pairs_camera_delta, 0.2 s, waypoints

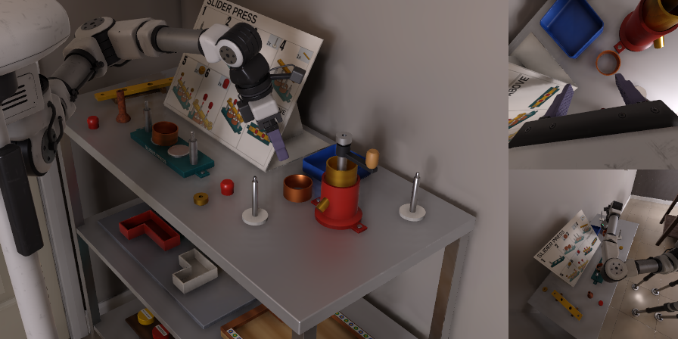R 46 -52 1324, 33 78 54, 19 50 -84, 78. Base. Camera 745, -1 -85 -52

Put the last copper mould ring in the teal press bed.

position x=+35 y=+27 z=-11 rotation rx=-0.1 ry=+5.1 rz=+2.3
